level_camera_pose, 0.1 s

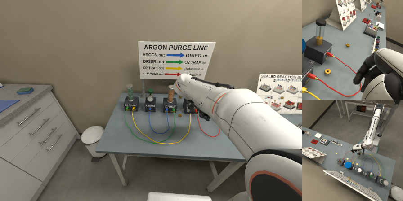R 283 489 495, 1 97 26, 100 0 -6, 24, tips 23 35 155, 24 99 156, 9 62 105, -14 57 93, -30 55 84. Base. Camera 1491, 0 62 79, 100 0 0
R571622374501597526600500494024t500500500i500500500m500500500r500500500l500500500 B500500500

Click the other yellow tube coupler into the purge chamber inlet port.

R571622373501597525600500494025l501500500
